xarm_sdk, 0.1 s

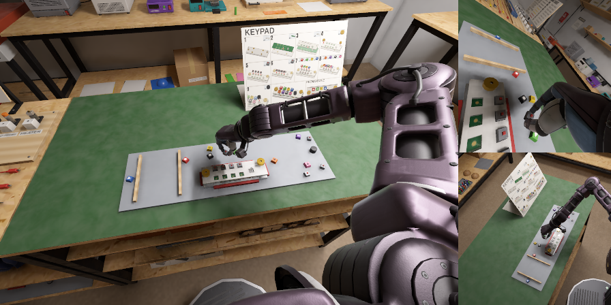R 492 -183 59, 4 2 -100, 86 50 5, 4, tips 13 26 104, 13 48 105, 5 37 54, -8 35 49, -18 34 44. Base. Head -24 52. Camera 120 -34 558, 57 -25 -78, -40 -92 0
arm.set_servo_cartesian([492.0, -182.9, 58.9, 177.3, 0.1, 120.1])
arm.set_gripper_position(41)
arm.move_thumb(12.5, 26.2, 104.3)
arm.move_index(13.4, 48.5, 105.2)
arm.move_middle(5.4, 36.9, 54.4)
arm.move_ring(-8.3, 34.5, 48.7)
arm.move_little(-18.0, 34.4, 43.7)
base.move(0.0, 0.0, 0.0)
head.move(-23.6, 51.6)

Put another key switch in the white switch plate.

arm.set_servo_cartesian([474.9, -167.4, 61.4, 177.3, 0.1, 108.6])
arm.set_gripper_position(0)
arm.move_thumb(13.5, 33.7, 102.3)
arm.move_index(14.1, 42.1, 102.8)
arm.move_middle(5.3, 36.8, 54.2)
arm.move_ring(-8.3, 34.6, 48.6)
arm.move_little(-17.7, 34.5, 43.5)
head.move(-23.5, 51.6)
